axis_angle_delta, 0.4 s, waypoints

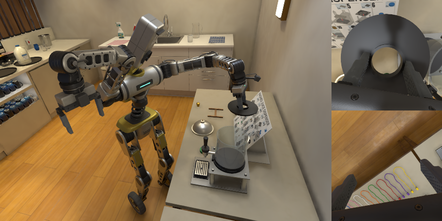R 346 -428 563, 0 0 -100, -10 100 0, 110. L 565 285 369, 25 7 -97, 27 -96 0, 58. Base. Camera 948 -582 941, -63 55 -55, 69 72 -8

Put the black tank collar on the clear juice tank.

right position: -0.2 -0.2 0.0; rotation: 0.89 -0.39 -0.22 0.1
left position: 0.1 -0.2 0.1; rotation: 0.96 -0.11 -0.24 0.1; gripper: 4.8
base: 0.0 0.0 -9.7
